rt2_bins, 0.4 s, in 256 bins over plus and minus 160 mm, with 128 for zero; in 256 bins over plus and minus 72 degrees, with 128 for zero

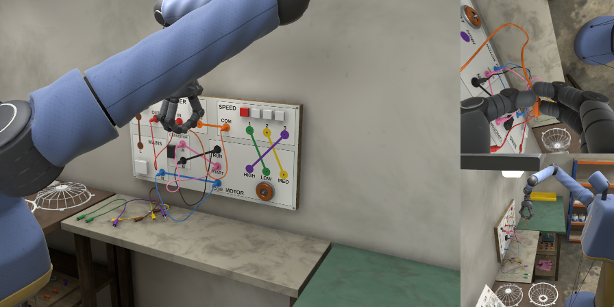R 700 -128 1180, 6 8 -99, -95 32 -3, 0, tips 0 -13 157, 15 3 159, -15 13 161. Base. Camera -398 -933 1526, 83 48 -29, 50 -87 -1

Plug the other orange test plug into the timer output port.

0 146 150 132 130 119 64 255 128 128 128 128 128 128 128 128 128 128 128 128
